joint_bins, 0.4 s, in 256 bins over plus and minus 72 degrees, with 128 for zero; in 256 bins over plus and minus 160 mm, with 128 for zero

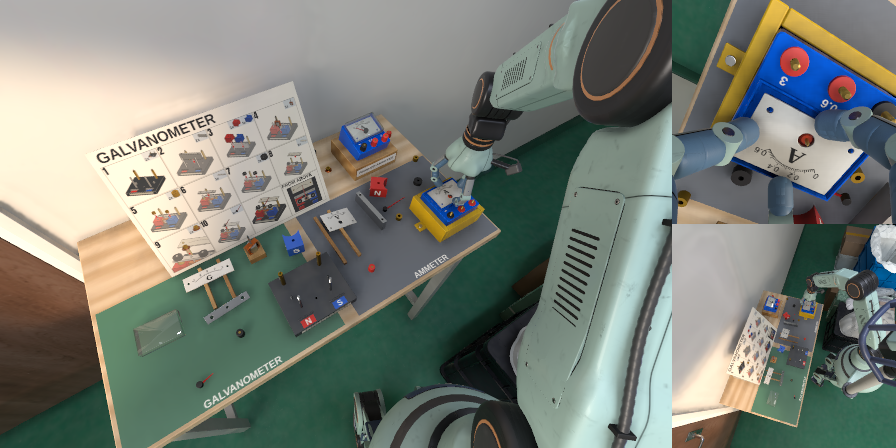R joints 12 31 99 2 44 -131, 491 -105 85, -1 0 -100, -45 89 1, 45, tips 0 -27 145, 29 14 146, -30 14 146. Torso joints 291. Base. Camera 40 205 678, 53 -3 -85, -7 -100 0

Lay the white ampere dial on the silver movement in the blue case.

128 128 128 128 128 128 106 128 122 128 134 132 129 121 133 129 128 128 128 128
